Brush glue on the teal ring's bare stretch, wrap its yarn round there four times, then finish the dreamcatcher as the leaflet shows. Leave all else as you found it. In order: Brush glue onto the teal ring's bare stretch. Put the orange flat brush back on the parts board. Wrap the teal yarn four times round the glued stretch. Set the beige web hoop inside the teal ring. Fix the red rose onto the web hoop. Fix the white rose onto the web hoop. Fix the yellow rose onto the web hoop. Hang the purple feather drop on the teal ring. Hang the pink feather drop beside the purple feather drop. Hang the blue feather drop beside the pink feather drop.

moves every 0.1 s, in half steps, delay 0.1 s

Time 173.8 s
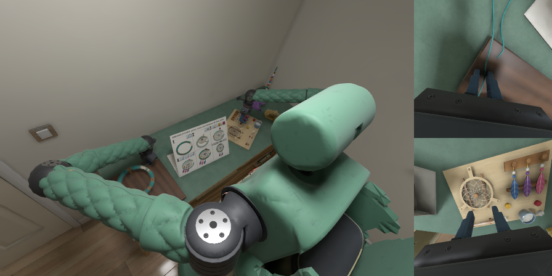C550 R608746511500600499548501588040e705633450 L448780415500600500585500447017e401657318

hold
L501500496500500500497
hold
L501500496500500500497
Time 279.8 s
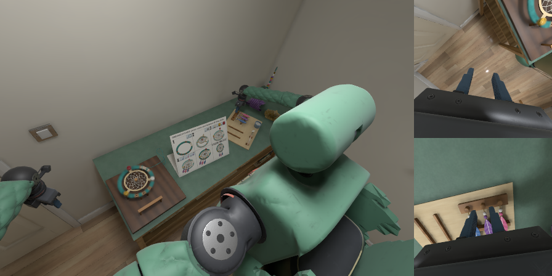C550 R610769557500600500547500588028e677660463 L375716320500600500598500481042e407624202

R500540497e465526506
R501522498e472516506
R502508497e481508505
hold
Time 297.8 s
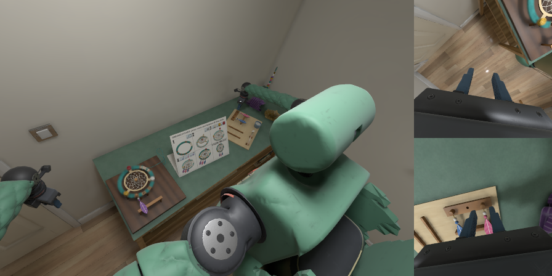C550 R615768567500600500548500588028e672667463 L375717320500600500598500481042e407624202

R501522496500496500500
R500546493500494500500
R499548494500496500500
R500532497
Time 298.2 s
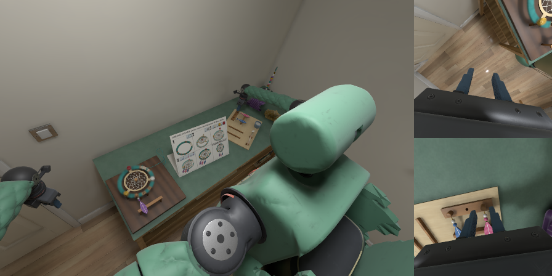C550 R615774566500600500546500589028e670670462 L375716320500600500598500481042e407624202

R501514498502498501500
hold
hold
R501496496500500500472
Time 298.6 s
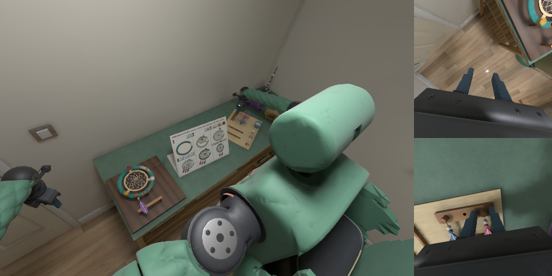C550 R615778566500600500545500589028e669672462 L375717320500600500598500481042e407624202

hold
R501498498
hold
hold
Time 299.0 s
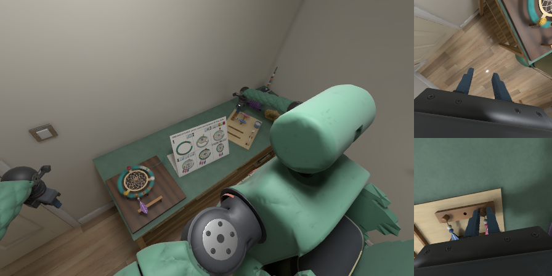C550 R615778566500600500545500589013e668672462 L375716320500600500598500481042e407624202

hold
hold
hold
R500484497
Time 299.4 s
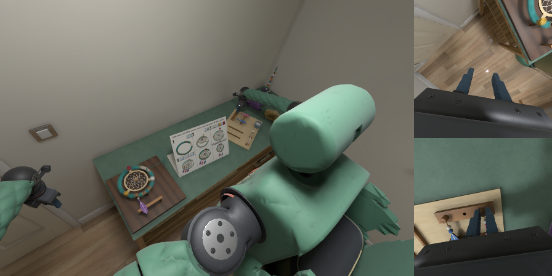C550 R615778566500600500545500589012e668672462 L375717320500600500598500481042e407624202

R500468497
R501444498
R502426494
R495412474500502500500e533456500
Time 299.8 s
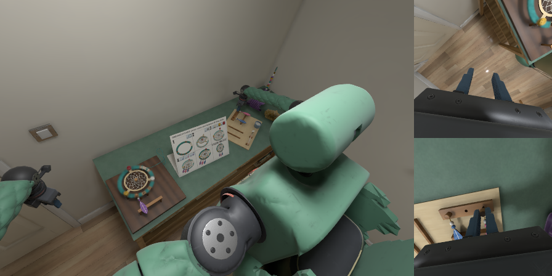C550 R615772566500600500545500589012e672669462 L375717320500600500598500481042e407624202

R488414450
R480426424500504500500
R472446408
R472454402497504500500
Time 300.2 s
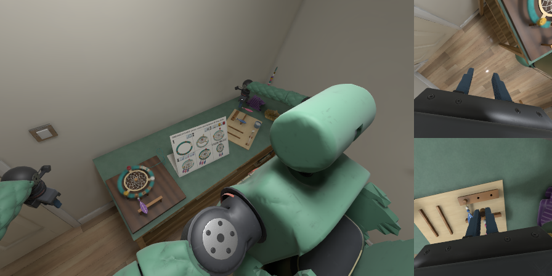C550 R612755556500600501546499589012e685658459 L375716320500600500598500481042e407624202

R471456397497504500500
R471456400499504502500
R471456400499504502500
R471456400497504500500
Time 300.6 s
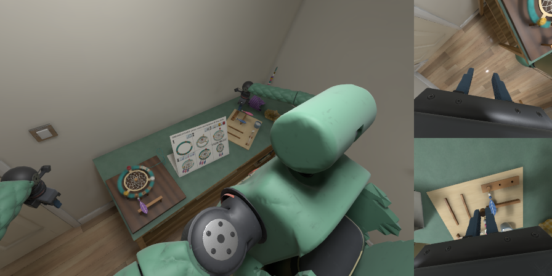C550 R606745535500600501549499587012e696651454 L375717320500600500598500481042e407624202

R471456397497504500500
R471456397497504500500
R471458400499504502500
R467460402499504502500
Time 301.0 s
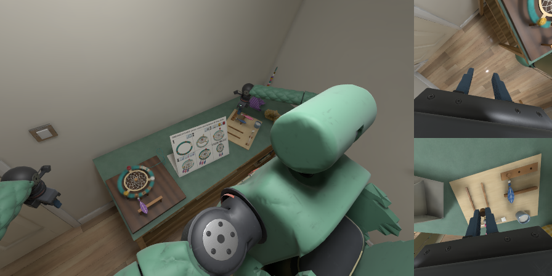C550 R600736513500600501552499586012e704645449 L375717320500600500598500481042e407624202

R466462400498504499500e503492500
R461464397498506499500e496494505
R457466401
R454470402499504502500
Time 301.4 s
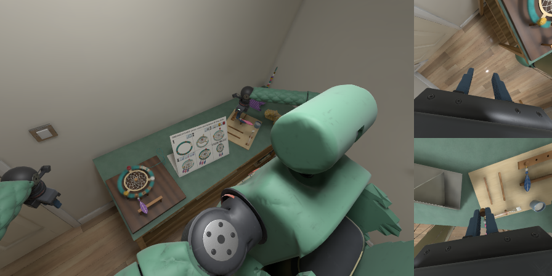C550 R592728491500600501555499584012e707641448 L375717320500600500598500481042e407624203

R451472399499506502500
R450476401
R444478402498504499500
R444482406498506499500
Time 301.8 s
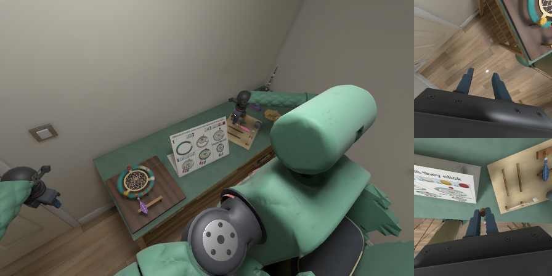C550 R581722470500600501557500582012e704644449 L375717320500600500598500481042e407624203

R439486405499506502500
R438488407499504502500e436544534
R437490411500504500500
R436492413500506500500
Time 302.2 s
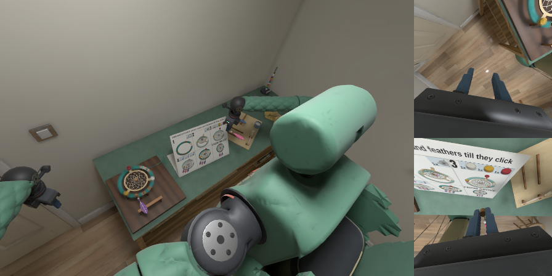C550 R568719449500600500560500580012e694652455 L375717320500600500598500481042e407624203

R436496413499506502500
R436494413499504502500
R434494412500504500500
R434496412500506500500e383562524
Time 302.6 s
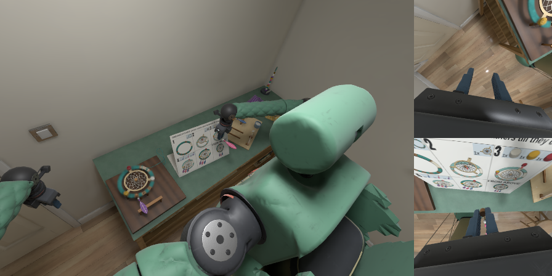C550 R553718430500600500564500577012e675665462 L375717320500600500598500481042e407624203

R432498412500506500500e379560520
R429500418499504502500
R428504419499504502500
R426508423500506500500
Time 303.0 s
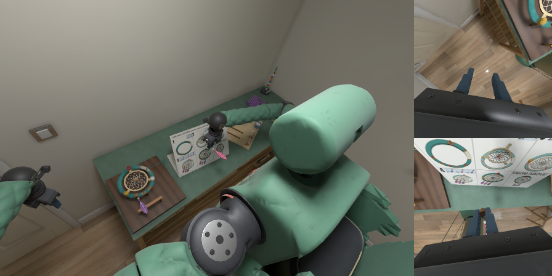C550 R537718411500600500567500574012e650678465 L375717320500600500598500481042e407624203

R423512426500506500500e365532502
R421516429499504502500e368510504
R418518432499504502500e373520491
R414522434499506502500e371512487
